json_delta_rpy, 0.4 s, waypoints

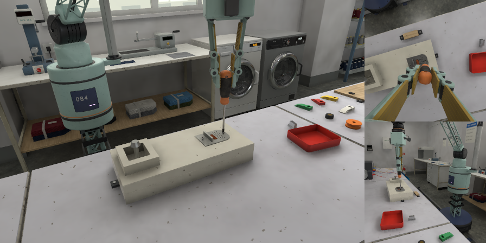R 884 365 250, 0 0 -100, 41 91 0, 31. Camera 1455 -29 461, -82 36 -45, 43 90 -5

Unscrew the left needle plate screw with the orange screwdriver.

{"arm": {"position": {"x": 0.6, "y": 1.3, "z": -1.0}, "rotation": {"roll": 0.1, "pitch": 0.0, "yaw": 34.0}, "grip": 0.01}}
